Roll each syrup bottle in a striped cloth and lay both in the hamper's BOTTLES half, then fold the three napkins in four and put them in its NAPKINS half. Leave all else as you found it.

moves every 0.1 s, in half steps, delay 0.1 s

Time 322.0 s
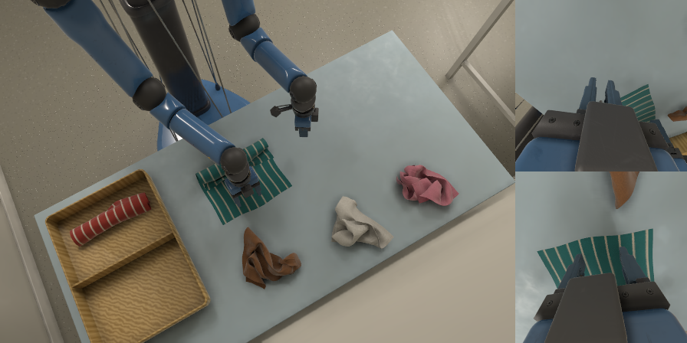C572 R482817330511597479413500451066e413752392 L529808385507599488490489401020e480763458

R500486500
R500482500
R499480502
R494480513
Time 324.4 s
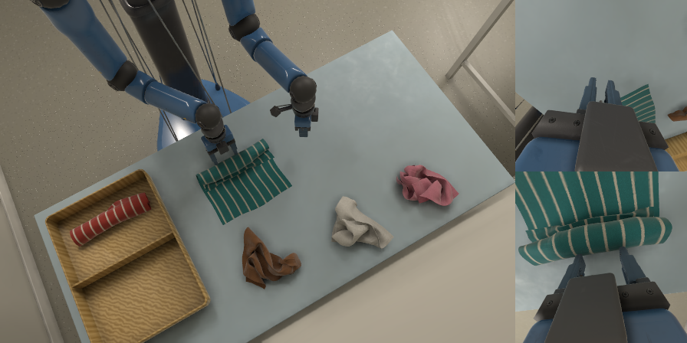C572 R462819367510598482413500451066e386764416 L529808385507599488490489401020e480763458

R512494481
R512494477
R513494475
R515496474
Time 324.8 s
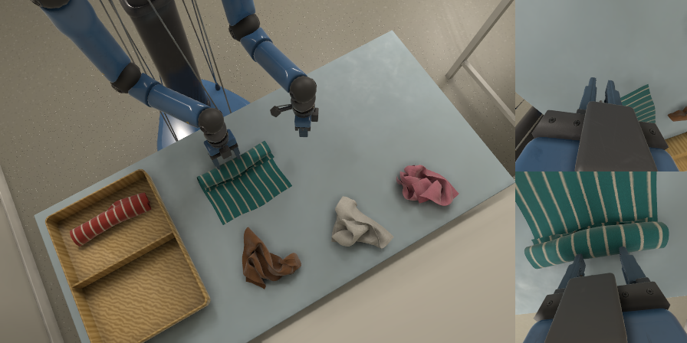C572 R464817362510598482413500451066e389764414 L529808385507599488490489401020e480763458

R516496472
R515496470
R516496468
R517496471
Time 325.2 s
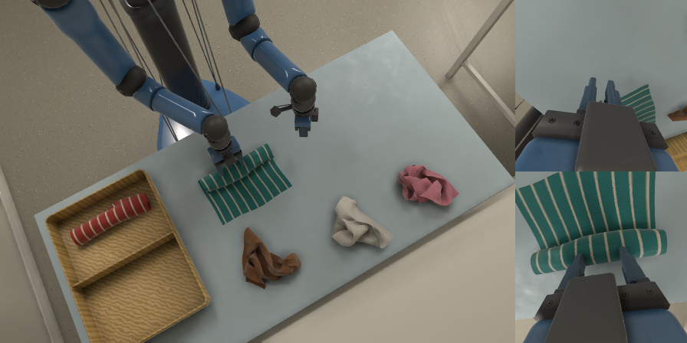C572 R468817355510598482413500451066e395762409 L529808385507599488490489401020e480763458

R517496471
R517498471
R517498471
R514500471
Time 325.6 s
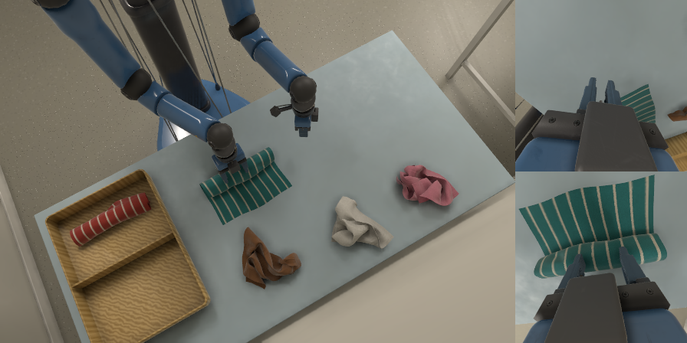C572 R472816349510598482413500451066e399760405 L529808385507599488490489401020e480763458

R513500473
R512500477
R512502481
R511504483
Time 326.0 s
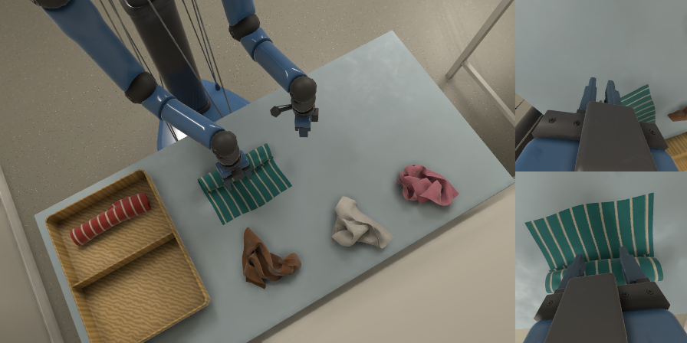C572 R474816344510598482413500451066e403758401 L529808385507599488490489401020e480763458

R507502486
R504500491
hold
hold
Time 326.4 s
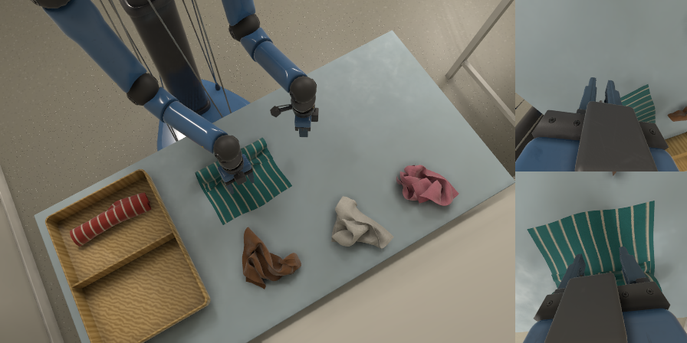C572 R476817341510598482413500451066e406757399 L529808385507599488490489401020e480763458

hold
hold
hold
hold
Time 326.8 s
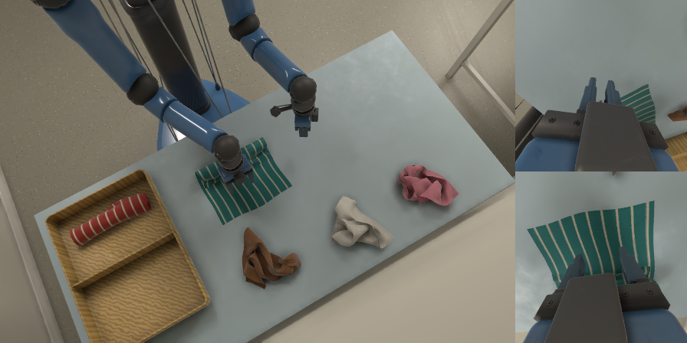C572 R476817341510598482413500451066e406757399 L529808385507599488490489401020e480763458

hold
hold
hold
hold
R500494500
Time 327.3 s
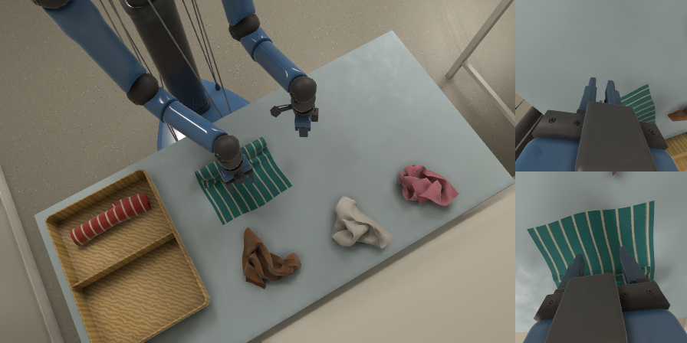C572 R476817341510598482413500451066e406757399 L529808385507599488490489401020e480763458

R500486500
R500482500
R499480502
R494482513
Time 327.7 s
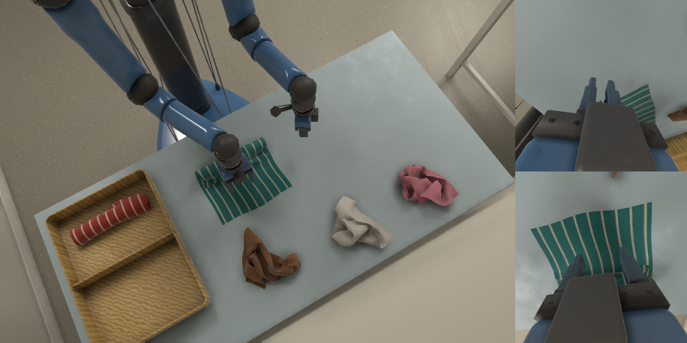C572 R476814341510598482413500451066e406757399 L529808385507599488490489401020e480763458

R484486528
R473492549
R464496567
R456500579
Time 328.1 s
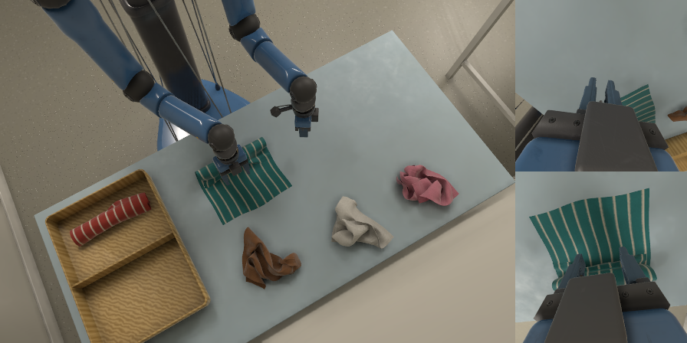C572 R470811351510598482413500451066e398761406 L529808385507599488490489401020e480763458

R453500584
R458500575
R466502563
R477508542
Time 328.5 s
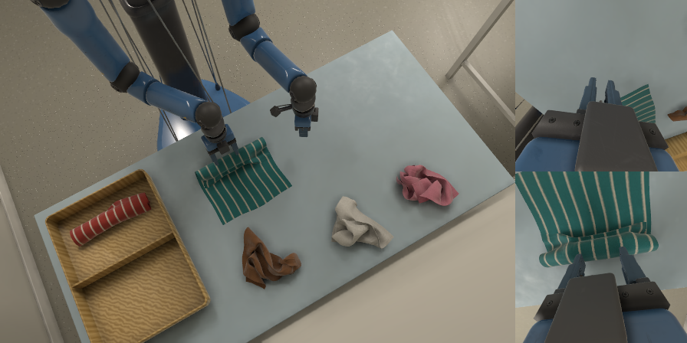C572 R462811366510598481413500451066e388764414 L529808385507599488490489401020e480763458

R486516524
R493520514
R496522509
R498522504
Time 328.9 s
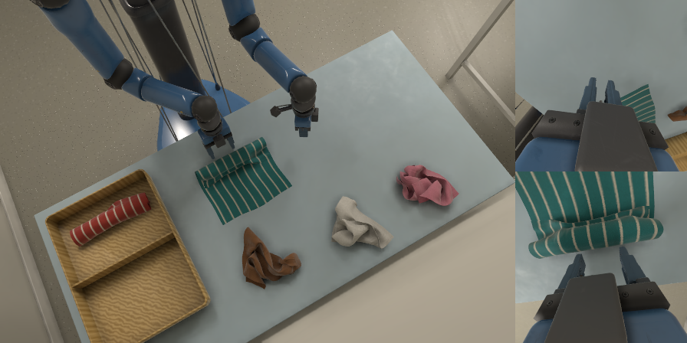C572 R459815371510598482413500451066e382765418 L529808385507599488490489401020e480763458

R500520500
R501516498
R503510495
R504504493
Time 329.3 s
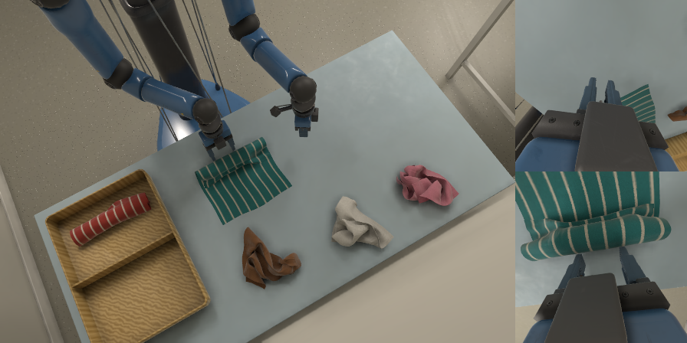C572 R459819371510598482413500451066e382765418 L529808385507599488490489401020e480763458

R506498492
R508494488
R507494486
R508494484
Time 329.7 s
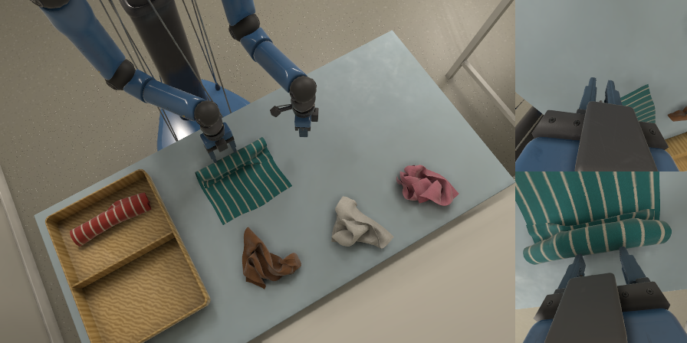C572 R461818369510598482413500451066e384764417 L529808385507599488490489401020e480763458

R508496484
R509496482
R510496480
R511496479
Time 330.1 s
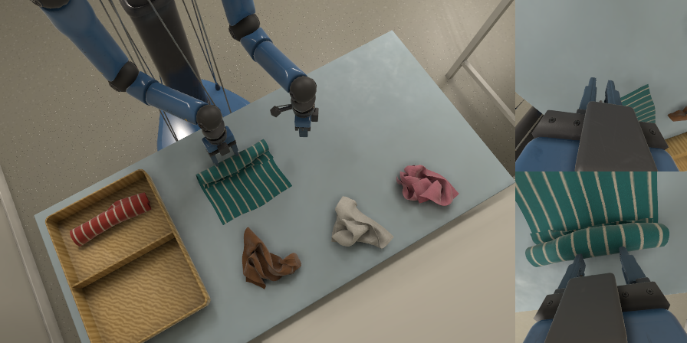C572 R463818365510598482413500451066e387764415 L529808385507599488490489401020e480763458

R513496478
R513496478
R512496477
R512496477
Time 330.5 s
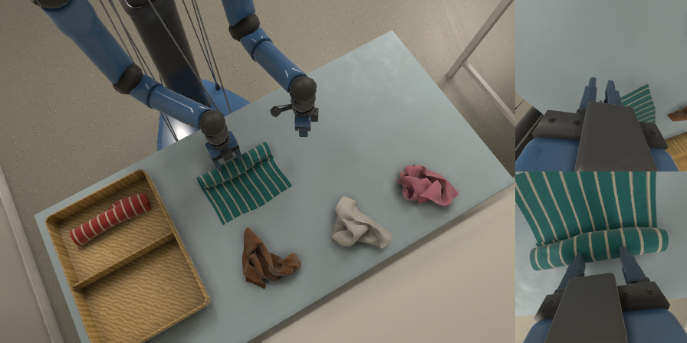C572 R465817360510598482413500451066e390763412 L529808385507599488490489401020e480763458

R513496478
R513498478
R512498477
R512498477
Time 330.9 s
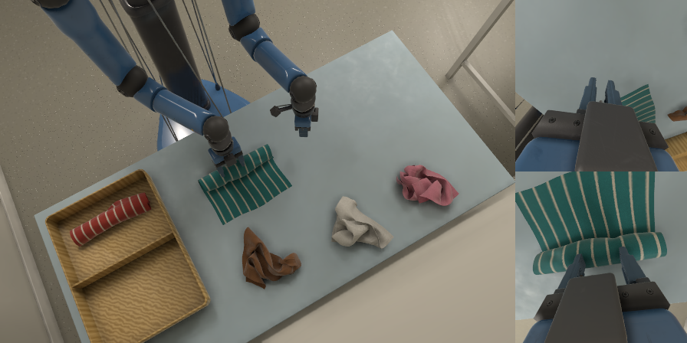C572 R468816355510598482413500451066e394762409 L529808385507599488490489401020e480763458

R513498478
R513498478
R511500479
R510498480
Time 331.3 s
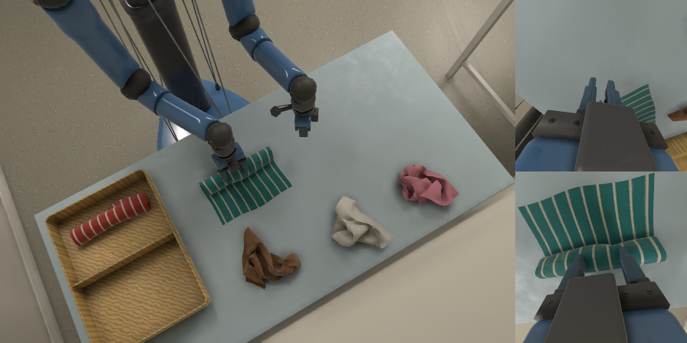C572 R471816350510598482413500451066e398761406 L529808385507599488490489401020e480763458

R509498482
R510498485
R509500487
R506500487
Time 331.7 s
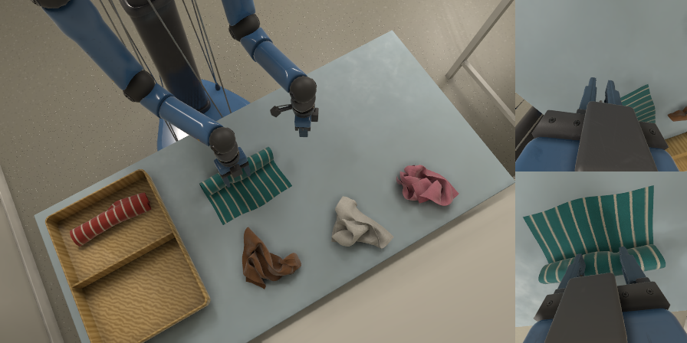C572 R473816346510598482413500451066e401759403 L529808385507599488490489401020e480763458

R505500489
hold
hold
hold
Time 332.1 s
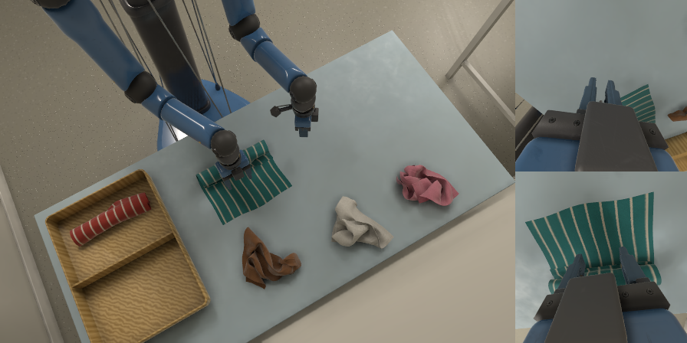C572 R474816345510598482413500451066e403758402 L529808385507599488490489401020e480763458

R500500500
hold
hold
hold
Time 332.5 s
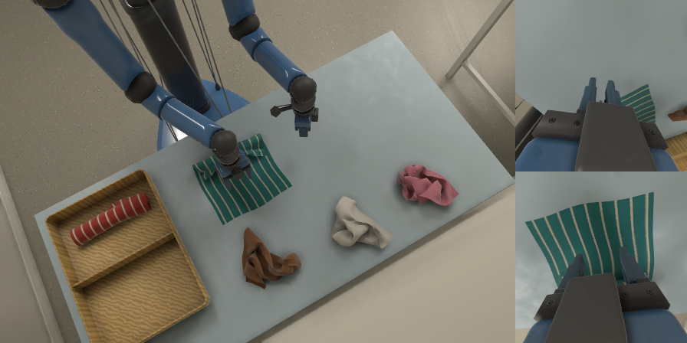C572 R474816345510598482413500451066e403758402 L529808385507599488490489401020e480763458

hold
hold
hold
hold
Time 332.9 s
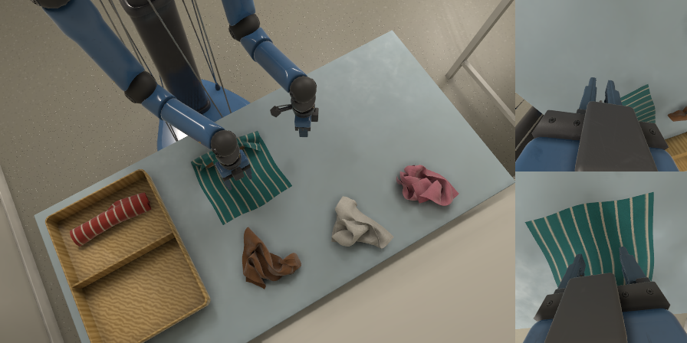C572 R474816345510598482413500451066e403758402 L529808385507599488490489401020e480763458

hold
hold
hold
hold
R494490508 L489500508497498505500
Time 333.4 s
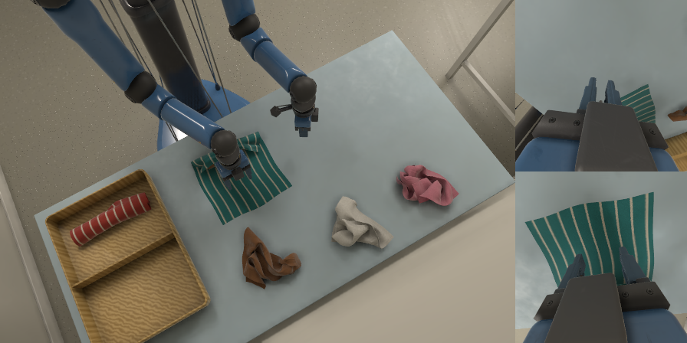C572 R474816345510598482413500451066e403758402 L529808385507599488490489401020e480763458

R488482514 L478502516495494511500
R483480521 L471502521491490513500
R480482526500500500497 L464504527489488517496
R477488533 L456504529486486520500
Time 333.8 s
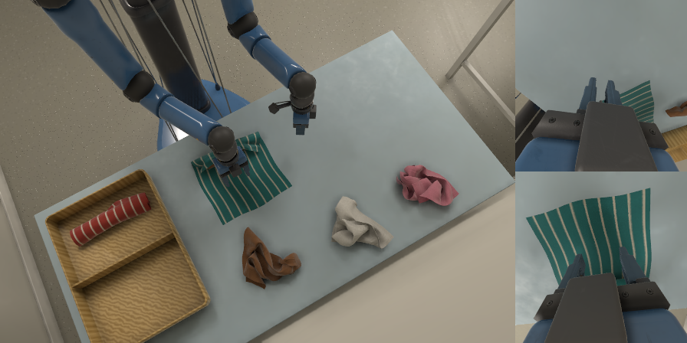C572 R472813347510598482413500451066e400760404 L525809388501599484495484401020e478764462

R472496537502500501500 L451506531485484521492
R469500545504500502500 L444506535484484523500
R466500550505500503491 L441508537483484525489
R463498551 L436508537482482527500
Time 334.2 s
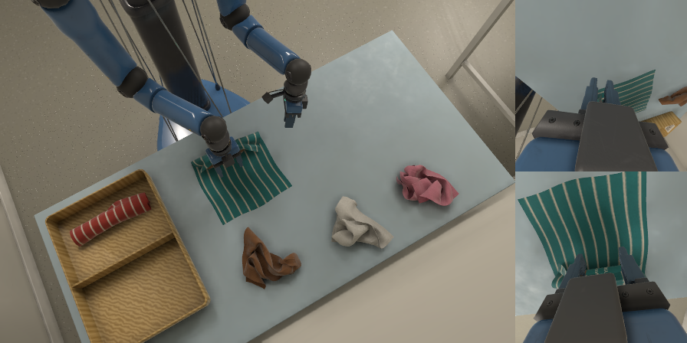C572 R466812355510598483413500451063e394762409 L514810395488595472510474404012e471765472

R462500553504500502497 L435508535482482527500
R464500554504500504500 L436510530483482525500
R466500550504500504496 L435510523485482526492
R471500544504500502500 L440510512485482526500
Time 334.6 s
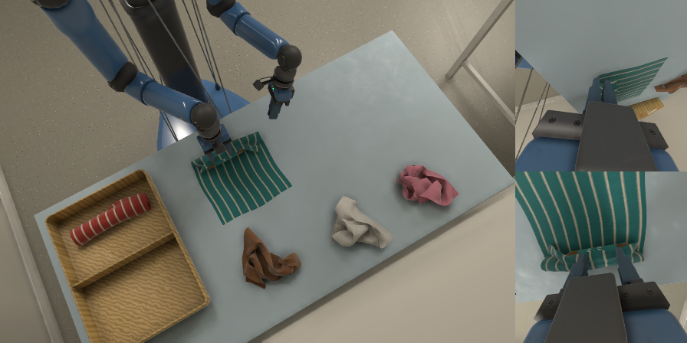C572 R457811368507599486413499451050e383764417 L498812403474586456531464412001e456763487

R477502537 L442514500483484525500
R482504527502500501500 L436524481484484523500
R487510521 L429532464485486521500
R491514518 L425534458486488520500
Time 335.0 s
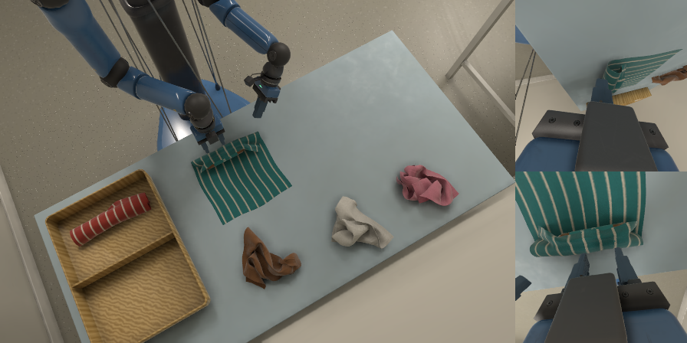C572 R452812375507599487413500451050e378765420 L486815402466575444547462421000e452761493

R494516513 L429532458489488517500
R498518504 L445524463493492510500
R501520498 L460514469
R502518496 L474508471
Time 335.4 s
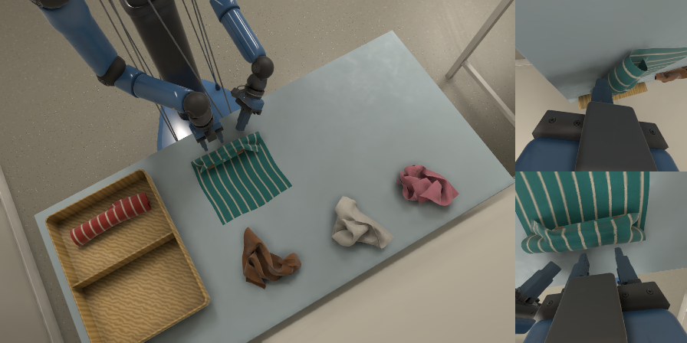C572 R451816378506599488413500451050e376765421 L471822392463566435558462428000e457761498

R502514496 L483506476
R504506493 L492504485
R505500489 L499500493
R506496487 L503498495
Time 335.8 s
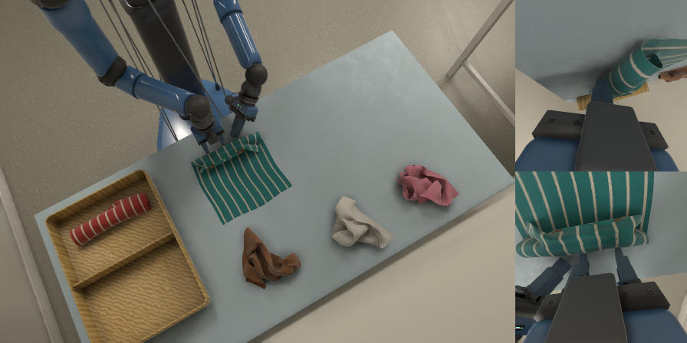C572 R452818377506599488413500451050e377765421 L468824388463566435558461428000e460761497

R507494486 L504500493
R509494482 L504500493
R511496483 L504500493
R512498481 L506500492
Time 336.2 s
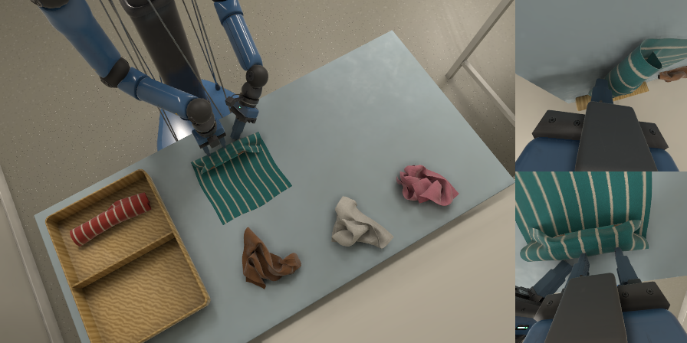C572 R453817374507599488413500451050e379765419 L468824387463566435558461428000e460762496

R511496479 L507500490
R512498477 L505500489
R513498478 L504500491
R513498478 L505498489
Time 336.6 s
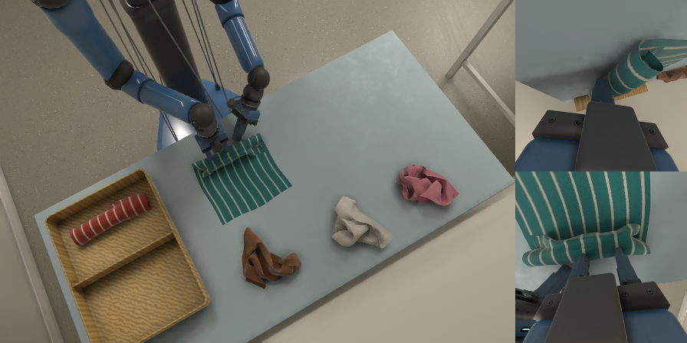C572 R456817369506599488413500451050e383764417 L469824385463566435558461428000e461762494

R512498477 L505498489
R513498475 L505500489
R514498476 L507500490
R513498478 L507500490
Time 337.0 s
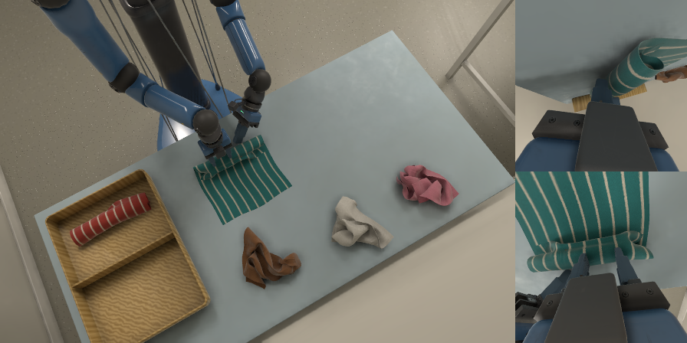C572 R459817364507599488413500451050e387764414 L471824383463566435558461428000e462763491

R512498477 L505500489
R512498477 L505500489
R511498479 L504498491
R512498481 L504498491
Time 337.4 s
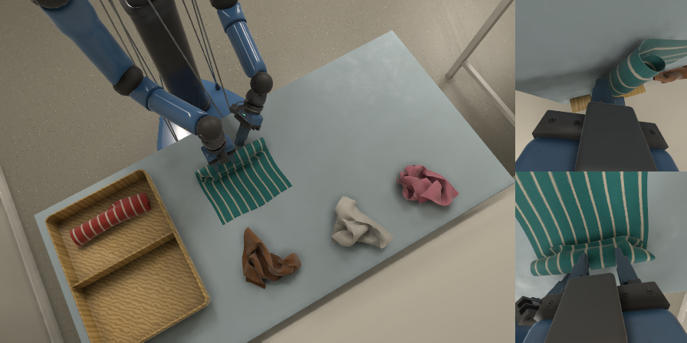C572 R462816358506599488413500451050e392763410 L472824380463566435558461428000e463764489

R511498483 L504500491
R509498482 L504500493
R508498484 L504500493
R506500487 L505500494
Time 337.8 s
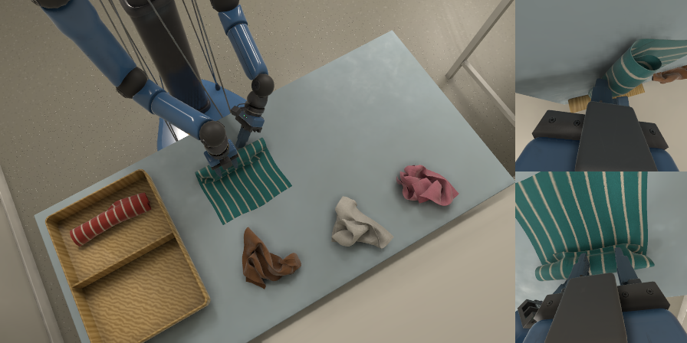C572 R464816354506599488413500451050e395762407 L473824378463566435558461428000e464764487

R507500490 L504498496
R505500494
hold
hold
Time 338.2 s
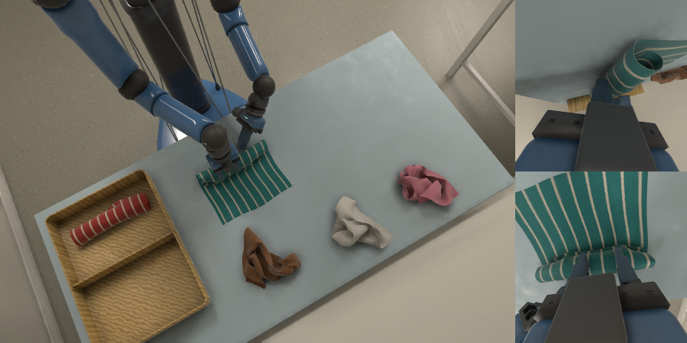C572 R465816352506599488413500451050e397761406 L474824377463566435558461428000e464764486

hold
hold
hold
R500494500
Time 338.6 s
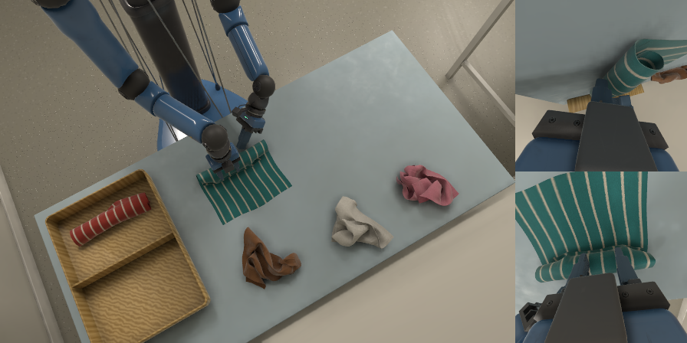C572 R465816352507599488413500451050e397761406 L474823377463566435558461428000e464764486

R501486503
R502482505
R500484509
R489488521498500499500
